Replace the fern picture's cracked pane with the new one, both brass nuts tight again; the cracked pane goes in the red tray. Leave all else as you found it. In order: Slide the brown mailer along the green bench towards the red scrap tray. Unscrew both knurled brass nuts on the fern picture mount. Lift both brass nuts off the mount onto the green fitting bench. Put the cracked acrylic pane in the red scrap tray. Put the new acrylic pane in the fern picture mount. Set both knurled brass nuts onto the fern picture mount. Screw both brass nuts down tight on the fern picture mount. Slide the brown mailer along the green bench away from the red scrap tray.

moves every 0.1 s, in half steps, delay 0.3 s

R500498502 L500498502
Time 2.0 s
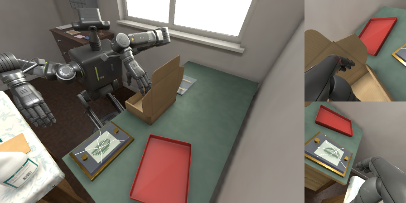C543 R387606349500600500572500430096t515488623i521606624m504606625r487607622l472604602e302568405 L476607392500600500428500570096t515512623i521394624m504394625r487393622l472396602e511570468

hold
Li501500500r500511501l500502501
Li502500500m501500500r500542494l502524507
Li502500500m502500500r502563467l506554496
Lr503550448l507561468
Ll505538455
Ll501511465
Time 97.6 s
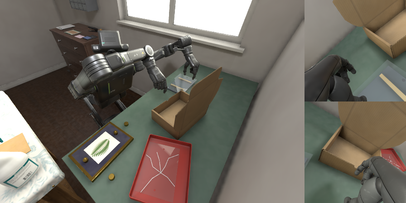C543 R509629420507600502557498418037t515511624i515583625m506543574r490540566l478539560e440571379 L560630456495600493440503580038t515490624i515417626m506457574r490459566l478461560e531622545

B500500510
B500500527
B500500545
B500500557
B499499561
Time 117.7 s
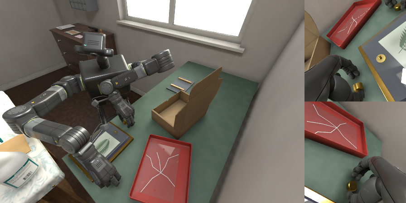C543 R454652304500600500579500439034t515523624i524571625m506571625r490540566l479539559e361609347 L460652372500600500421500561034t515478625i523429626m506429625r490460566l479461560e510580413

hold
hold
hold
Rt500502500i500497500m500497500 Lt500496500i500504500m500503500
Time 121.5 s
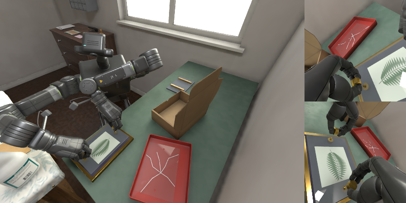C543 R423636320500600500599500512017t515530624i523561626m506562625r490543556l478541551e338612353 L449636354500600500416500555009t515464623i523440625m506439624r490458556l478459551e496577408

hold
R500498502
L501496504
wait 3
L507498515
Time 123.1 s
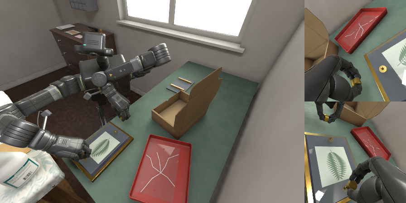C543 R422636320500600500599500512017t515530624i523561626m506562625r490543556l478541551e337612353 L457639373500600499416500555009t515464623i523440625m506439624r490458556l478459551e506574415

L501542504
L500534502t502489497m500506498r500499499
L500522502
L500512502
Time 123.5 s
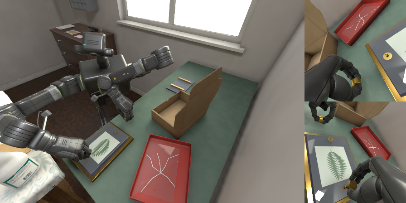C543 R422636319500600501599500512017t515530624i523561626m506562625r490543556l478541551e338612353 L459648377500600500416500555009t515464623i523440625m506439624r490458556l478459551e509577415

L500504502
hold
hold
L500498502
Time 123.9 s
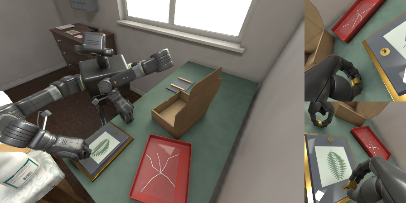C543 R422636320500600500599500512017t515530624i523561626m506562625r490543556l478541551e337612353 L459652377500600500416500555009t516464624i523440625m507440625r490457556l478459551e509579412

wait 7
Lt501492498i500505499m499504499
L500500502t500498500i500501500m500501500
L501502504t500501500i500499500m500499500
Rt500514496m500493498 Lt500501500i499499500m500499500
Lt500502500i500498500m500498500
Lt500503500i500497500m500497500
Lt500508500i500493500m500494500r500501502l500501501
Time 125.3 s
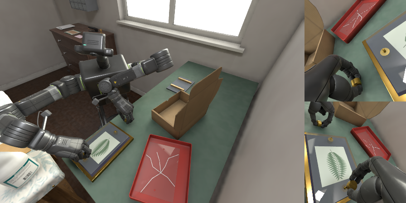C543 R422636320500600500599500512017t515530624i523561626m506562625r490543556l478541551e337612353 L459652377500600500416500555012t516466624i523439625m506439625r490457556l478459551e509579412

Lt500515500i500487500m500490500r500501504l500501503
L502500502t500516500i500486500r500502507
Lt499514500i501488500l501501505
Lt499509500i501492500m500497500r500500503
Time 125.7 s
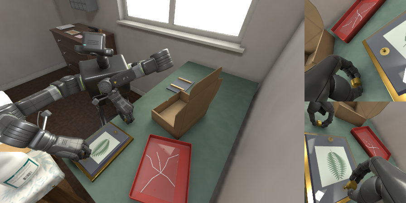C543 R422636319500600500599500512017t514530624i523561626m506562626r490543556l478541551e337612353 L459652377500600500416500555020t516470624i523435625m506434625r490458557l478459551e509579412

Lt500500501r500500502l500500503
Lt500496501i500503501r500500503l500501503
Lt500494500
Li500505500m500500501
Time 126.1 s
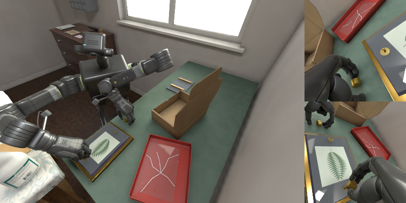C543 R422636320500600500599500512017t514530624i523561626m506562626r490543556l478541551e338612353 L459652377500600500416500555046t515485624i524422625m506428625r490459563l479460557e509579412

Li500502499m500502500
Lt501492499i499505499m500505499r500500499l501499499
Lt501487498i499506499m500507498r500500497l501499497
Lt501486497i499506499
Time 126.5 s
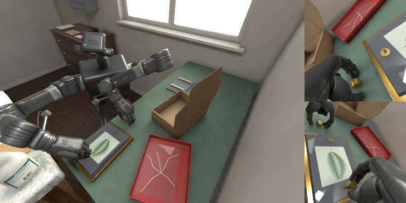C543 R423636319500600500599500512017t514530624i523561626m506562626r490543556l478541551e338612353 L459652377500600500416500555040t515480624i524424626m506426625r490459566l478461559e509579412

Lt500505501i501499501m500496501r500500502l500500502
Lt499510502r500500502l500500502
L499496504i501496501r500500502
L500494502t499505501r500500501l500500501
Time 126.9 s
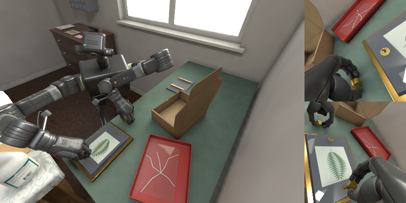C543 R422636319500600500599500512017t514530624i523561626m506562626r490543556l478541551e338612353 L459652377500600500416500555022t516468622i523430624m506433623r490459563l479460557e509579412

Rt502514496m500492496 L500490502t500504500i500497500
L500486502t500501500i500499500
Li500501500
hold
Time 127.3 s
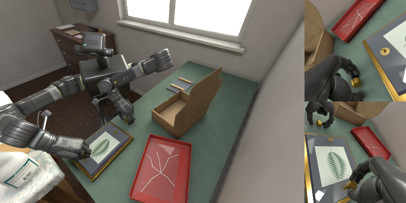C543 R422636319500600500599500512017t514530624i523561626m506562626r490543556l478541551e338612353 L459652377500600500416500555038t515479624i524426625m506427625r490460566l479461559e509579412

hold
L508498500
L514498497
L516498496
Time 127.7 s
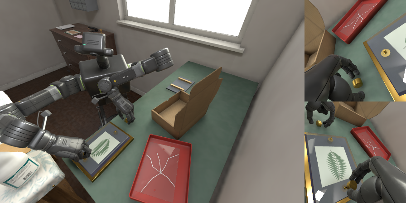C543 R422636320500600500599500512017t515530624i523561626m506562625r490543556l478541551e337612353 L459650377500600500416500555038t515480624i524427625m506427625r490460566l479461560e509579413

L513498495
L513496495
L513494495
L511490495
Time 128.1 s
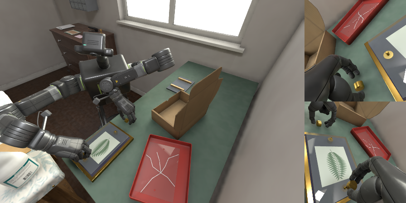C543 R422636319500600500599500512017t515530624i523561626m506562625r490543556l478541551e337612353 L461650376500600500416500555038t515480624i524427625m506427625r490460566l479461560e511579414

L511488495
L511486495
L511486495
L511486495
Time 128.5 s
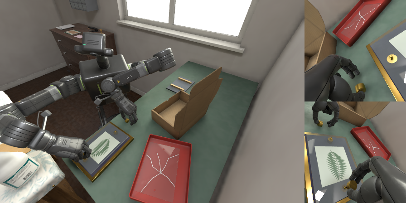C543 R422636319500600500599500512017t515530624i523561626m506562625r490543556l478541551e337612353 L463649375500600500416500555038t515480624i524427625m506427625r490460566l479461560e513579415

L511488495
L509490496
L506490499
hold
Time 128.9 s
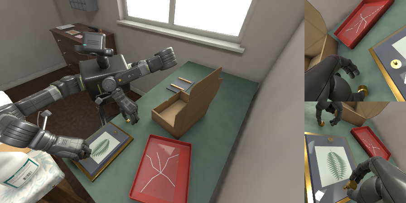C543 R422636319500600500599500512017t515530624i523561626m506562625r490543556l478541551e337612353 L465647374500600500416500555038t515480624i524427625m506427625r490460566l479461560e514579416

L499494504
L495498507
L492498508
hold
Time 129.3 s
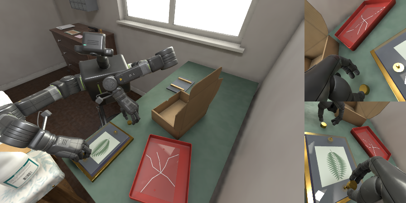C543 R422636319500600500599500512017t515530624i523561626m506562625r490543556l478541551e337612353 L466646373500600500416500555038t515480624i524427625m506427625r490460566l479461560e515579417

hold
hold
L499502504t500497500i500503500m500502500
L497508507t500496500i500502500m500501500
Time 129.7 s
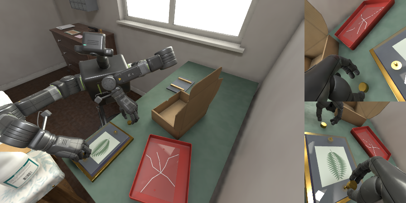C543 R422636319500600500599500512017t515530624i523561626m506562625r490543556l478541551e337612353 L465646374500600500416500555038t515480624i524427625m506427625r490460566l479461560e514578417

L497516507t501492498i499504499m500504499r500500498l500500498
L497520505t500499500i500501500m500501500r500501500l501500500
L499520504t500495499i500503499m500503499r500500499l500500499
L499518504t500503501i500500501m500500501r500500501l500500501
L501514504t500497500i500501500m500502500r500499500
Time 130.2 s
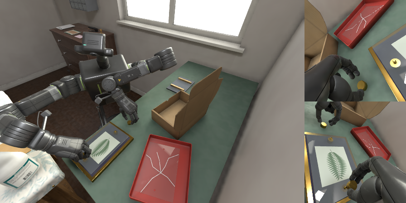C543 R422636319500600500599500512017t515530624i523561626m506562625r490543556l478541551e337612353 L464648374500600500416500555029t515474624i523430625m506430625r490460565l478461559e514579416

L500510502t500503501i500499501m500499501r500500501
Li500499500
hold
hold
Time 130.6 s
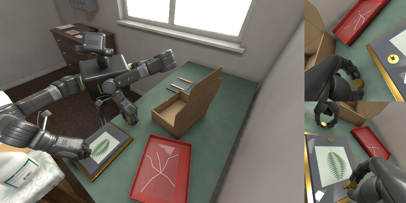C543 R422636319500600500599500512017t515530624i523561626m506562625r490543556l478541551e337612353 L464652375500600500416500555028t515474624i524431625m506431625r490459566l478461559e513581414

Lt500495500i500506500m500506500
Lt500490500i500512500m500511500
Lt500494499i500502499m500503499r500500499
Lt501488497i499504498m500505498r500500497l501500498
Lt501484495i499505498m499506497
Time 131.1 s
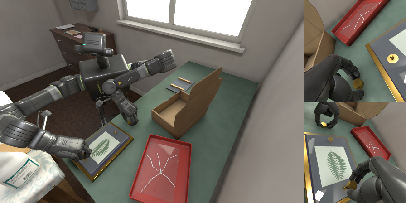C543 R422636320500600500599500512017t515530624i523561626m506562625r490543556l478541551e337612353 L464652374500600500416500555025t515474625i524433626m506433626r490460566l478461560e513581414

Lt501486496i499507498r500500497l501500497
Lr500500497
Li499507498r500500497l501500498
Lr500500497l500500498
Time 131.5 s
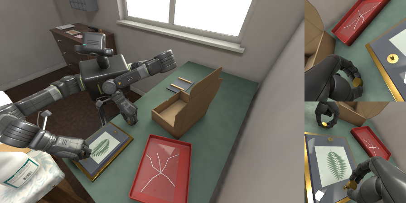C543 R422636319500600500599500512017t515530624i523561626m506562625r490543556l478541551e338612353 L464652374500600500416500555018t515469624i524436625m506436625r490460564l479461558e513581414

Lr500500497l500500498
hold
Lr500499497l500499498
L501492504
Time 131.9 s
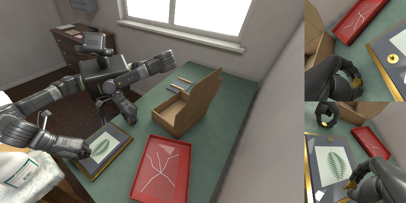C543 R422636319500600500599500512017t515530624i523561626m506562625r490543556l478541551e337612353 L464652374500600500416500555017t515468624i524436625m506437625r490460560l479461555e513581414

L501480504
L500468502t500488496r499499499l500499498
L500462502e499482515
L500462502e500480516
L500460502r500498499
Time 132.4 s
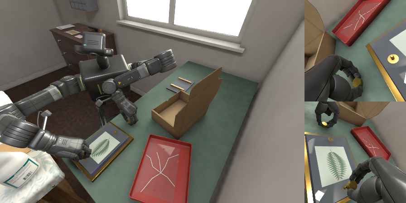C543 R422636319500600500599500512017t515530624i523561626m506562625r490543556l478541551e337612353 L464651375500600500416500555017t515469624i524436625m506437625r490459557l479460553e514580415

L497458497
L489450486
L474452467
L456460442
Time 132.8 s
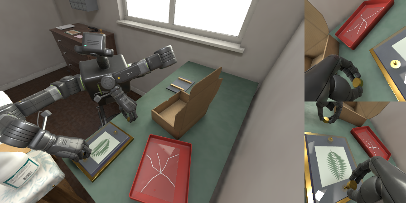C543 R422636319500600500599500512017t515530624i523561626m506562625r490543556l478541551e338613353 L464644374500600500416500555017t515469624i524437625m506437625r490458556l478459551e513577418

L445474428
L444486426
L454496441e443508466
L469510462e459510474
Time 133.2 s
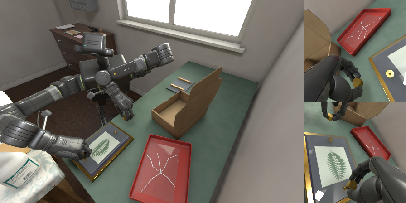C543 R423636320500600500599500512017t515530624i523561626m506562625r490543556l478541551e337613353 L461636370500600500416500555017t515469624i524437625m506436625r490457556l478459551e508575416

L483514481e478508484
hold
hold
hold
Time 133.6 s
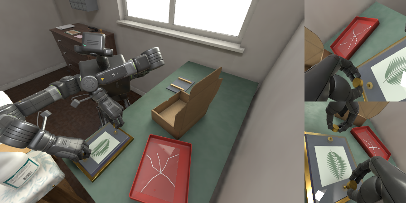C543 R422636319500600500599500512017t515530624i523561626m506562625r490543556l478541551e338612353 L450634356500600501416500555017t515469624i524437625m506436625r490457556l478459551e497576409

R500508502 L500510502
R500518502 L498522502
R500524502 L497526503
R501520504t500515495i499494498m500493497 L499522504
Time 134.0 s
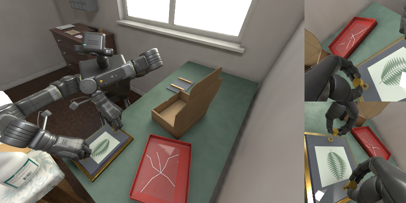C543 R423636320500600500599500512017t515530624i523561626m506562625r490543556l478541551e338612353 L449636355500600500416500555017t515469624i524437625m506436625r490457556l478459551e496577408

R501516504 L501516504
R501512504498502500500 L501512504500502500500
R500506502498512500500 L500506502500512500500
R500500502500524500500 L502502502500526500500
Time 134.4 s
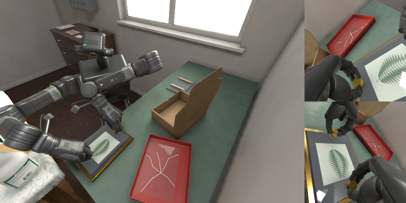C543 R422641319500600501599500512017t515530624i523561626m506562626r490543556l478541551e337614353 L449641355500600500416500555017t515469624i524437625m506436625r490457556l478459551e496579406

R500498502500544500500 L504498501500546502500
R500500500500564500500 L504498501500562502500e558508520
R500500500500582500500 L504498501500582500500
R500500502500596500500t502514496e477472517 L504498501498596500500
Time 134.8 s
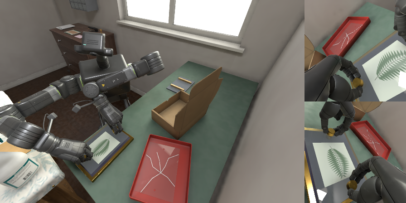C543 R422642320500600500600500501017t514530624i523561625m507562625r490543556l478541551e335615354 L449642355500600500423500564017t515469624i524437625m505437625r490457556l478459551e497580406

R500500502500604500500 L504500501498604500500
R502500502500608500500 L502500502500608502500e589550533
R502500502500610500500 L502500502500610500500
R500498502500608500500 L502498502498608500500
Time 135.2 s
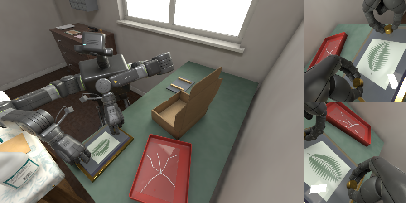C543 R422642320500600500585500448017t514530624i524562625m507562625r490543556l478541551e330612357 L449642355500600500468500595017t515469624i524437625m505438625r490457556l478459551e511583411

R500500502500606500500e571460478 L502498502498606502500
R500500502500604500500 L502498502500602502500
R500498502500604502500 L500498500500602502500e515602474
R500500502502608502500e599454486 L500500500500608502500e494618456
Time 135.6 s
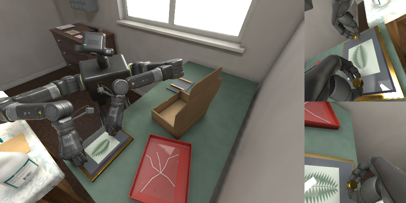C543 R422642319501600500530500405017t515530624i524561625m507562625r490543556l478541551e335605355 L449643355501600500539499592017t515469624i524437625m505438625r490457556l478459551e526593416

R502500502502612502500e607428503 L500500502500614502500
R501500504500614500500e610406522 L500498502500616502500
R501498504500604500500e603418528 L498498502500604502500t498487497m501505498
R501498504500564500500 L498498502500564502500
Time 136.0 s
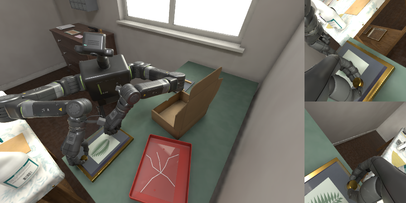C543 R422642319500600500461500408017t514530624i523561625m507562625r490543556l478541551e351598352 L449643355500600500589499546017t516469624i524437625m505438625r490457556l478459551e530611413

Rt503515496m499493498 L498498502498528500500
hold
L498498502500500500500
Rt502513496i499494498 Lt501488496m500505498
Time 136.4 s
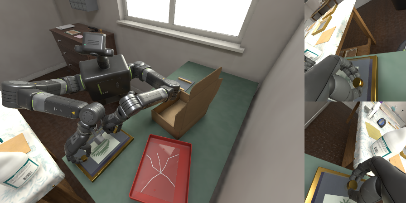C543 R422642319500600499418500443017t514530624i523561625m507562625r490543556l478541551e368583356 L449643354499600500600501492017t514469624i524437625m506437625r490457556l478459551e521618404

R500500502502494500500t501506499i500497499m500497499 L500498502500494500500t500495498i499502499m500502499
R500500502502486500500t500499500i500499500m501500500e494498501 L500498502500486500500t501500500i500499500m500499500
R500500502500456500500t500499500i500501500m500501500 L500498502500456498500t500501500
R500500502500418500500t499498500i500502500m500502500 L500498502500418498500t500502500i500498500m500498500
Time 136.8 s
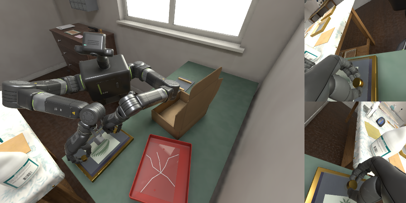C543 R422642319500600499417500444017t515530624i524562626m506562626r490543556l478541551e369583356 L449643354500600500599500489017t514469624i524437625m507437625r490457556l478459551e520618404

R501498504500394500500t499498500i500502500m500502500e410508508 L501498504500394500500t500502500i500498500m500498500
R498496502500390498500t499497500i500503500m500503500 L501496504498390502500t500502500i500497500m500497500
R500494502500392498500m500503500r500500501 L498496502498392500500m500498500
R498496502500392498500t500499500i500503500m500503500r500499501l500499501e402542512 L498496502500392500500i500499500
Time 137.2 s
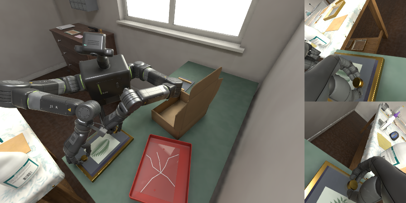C543 R422643319500600501443500418022t515528624i524564626m506565626r490543556l478541551e362583357 L449643354501600500597499526022t514471624i524434625m507434625r490457556l478459551e525617408

R498498502498392500500r500497503l501498503 L498498500500392500500t501502500r500502504l500500503
R498496502498390498500r500498506l500498505e420546516 L498498502500390502500r500501503l500501503
R500496502500390498500r500500505 L498496502498390500500r500502507l501502506
R500496500500394498500r500500503l500500502 L500496502498392500500r500500504l500501503e432440470
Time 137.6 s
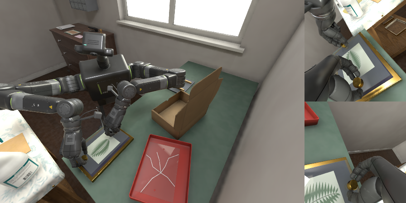C543 R422642320500600501512501401027t515526624i524567626m506568626r490542557l478541552e343588359 L449643355501600500555499584026t513473624i524432625m507432625r490457556l478459551e530606415

R500498498500400498500r500500502l501500502 L500496502500398500500r500500504l500500503
R502496498500398498500r500499503e494564481 L502498502502396500500r500500502l500500502e414456464
R502498500500396498500r500500502e515586466 L502500502502394500500r500500502
R500500500502392500500r500500502l500500502 L500498502502390498500l501500502e398464468
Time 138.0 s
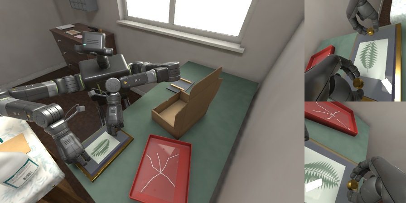C543 R422642320499600500574501433028t515526624i524568626m506569626r490540562l478539556e330597361 L449642355500600500487500599027t514475624i524432625m507432625r490459563l478460556e521594411

R500496502500388500500 L498496502502388498500r500501501e389452480
R501494506500410498500e558524466 L499494506500410498500t501500500r500501501l500500501
R503496505500450498500r500500501 L501494506500450500500r500501501
hold
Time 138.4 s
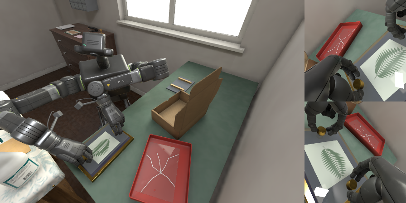C543 R422642319499600500600501497028t515526624i524568626m506569626r490540565l479539558e332610356 L449642354500600500425500566028t514475624i524432625m507432625r490459565l479460559e505587405

hold
hold
hold
Ri500498499m500498499 L500500502500502500500i500499500
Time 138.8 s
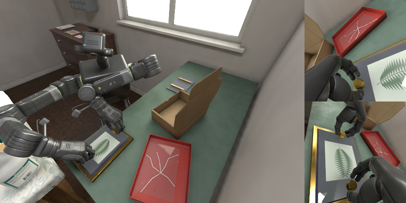C543 R423642320500600500596500528028t515526624i524568626m506569626r490540566l478539559e339613352 L449642355500600500408500540028t515475624i524432625m507432625r490460566l478461559e494582404

R500498502500504500500t500505500i500494499m500494499 L500500502500504500500t500494500i500505500m500504500
R500498502500510500500i500495500 L500498502500510500500t500490500i500510500
R500498502498522500500m500495500 L500498502500522500500t500495500m500504500
R501496504498538500500t500499500m500496500 L502498502500538500500t500502499i500502500m500505500e525496511
R500498502500566500500t501502500m501500500 L503498503500566500500t500502499i499498499
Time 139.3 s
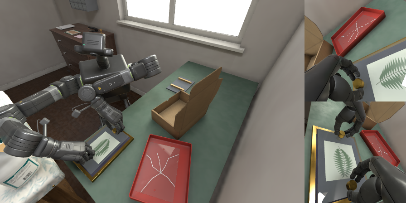C543 R422642320500600500596500527024t515526624i524566625m506566625r490540566l478539559e339613352 L449642355500600500409500541026t515474624i524433625m507433625r490460566l478461559e494582403

R500498502500590500500t501508498i499496499m500498499r500500499 L501498504500592500500t500498500i499500500m500499500
R498498502500604500500t502515496i499494498m500495497r500500497l501500497 L501498504498604502500t500490498i499505499m500500499r500500499e593522532
R501496504500606500500t502518494i498491497m499492496 L500498502498606502500t501485497i499508499m499504498r500500497l501500498
R501496504500606498500t502516495r500500497e496460511 L500498502500604502500t501484496i499510497m499507497
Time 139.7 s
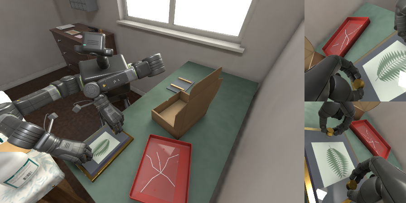C543 R422642319500600500600500495020t514528625i524563626m507563625r490540566l478539559e334612354 L449642354500600501427500568021t515474624i524437625m507439625r490460566l478461559e499582406

R503496503500606498500t502516495i498491497m500492497r500500497l501501498 L500498502500606500500t501484495i498511497m500508497r500500497l501499497
R502496502500606500500l501501498 L500498502498606500500t501483495m500507497r500500497e574556526
R502496502500606500500m500492497r500500497l500500498 L500498502498604502500l500500498
R502496502500606500500r500500497l500500498 L502498502500604502500t500484495r500500497l500500498
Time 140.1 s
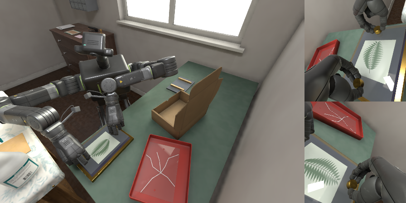C543 R422642320500600500573500431017t514531624i524563625m506562625r490540563l479539556e329607358 L449642355500600501489499599017t516470624i524438626m506438625r490460563l479460558e517587412

R500496502500604500500e583460479 L502498502500602502500i499511496l500500498
R500496502500604502500t503516495r500501498l500501498 L500498502498604502500r500499497l500499498e511596477
R502496502500608502500e601460485 L500498502498608500500e489608459
R502498502502614502500e611442500 L501498504500614500500r500499498l500499498
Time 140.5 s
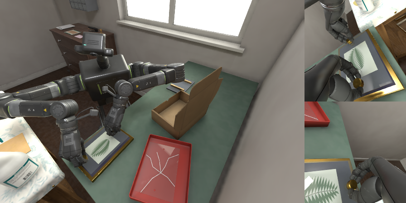C543 R422642319501600500512500401017t514530624i523562625m506562625r490540559l479540554e338599356 L449642354501600501555499583017t516470624i523438626m506439624r490460560l479460555e528599416

R501498504502618502500r500501498l500501499e619420520 L501498504500618500500
R501496504500616502500e614432525 L501498504500616500500
R501496504498584502500 L500498502498584502500r499499499l500500499
R500496502500540500500t503517495i499492498r499502499 L500498502500540500500
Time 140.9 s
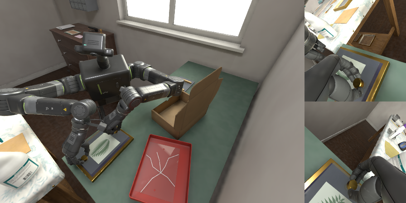C543 R422643319501600500443501418017t514530624i523562625m506562625r490541558l479541552e356590354 L449642354500600500597499525016t515470624i525439626m506438625r490459557l478459552e527616410

R500496502500510500500 L500496502500510500500
Lr500498499
hold
R500496502500498500500t502510497i499495498m500496498 L501498504498496500500t501490497i498506498m500504498r500499500
